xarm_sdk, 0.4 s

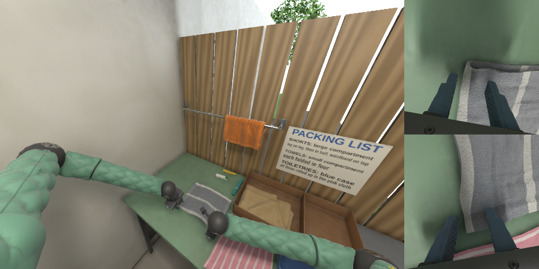R 575 73 32, 38 13 -92, 89 -32 32, 38. L 658 305 32, 30 -11 -95, 89 -32 32, 38. Base. Camera 152 27 819, 86 22 -46, 25 -97 0
right.set_servo_cartesian([574.6, 73.1, 32.0, 160.9, -13.9, 74.8])
right.set_gripper_position(296)
left.set_servo_cartesian([658.1, 304.6, 32.4, 161.3, 0.0, 70.2])
left.set_gripper_position(296)
base.move(0.0, 0.0, 0.0)

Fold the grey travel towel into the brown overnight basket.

right.set_servo_cartesian([566.0, 68.9, 61.1, 167.0, -14.6, 73.2])
right.set_gripper_position(319)
left.set_servo_cartesian([650.0, 300.1, 61.6, 167.4, -0.1, 70.3])
left.set_gripper_position(319)
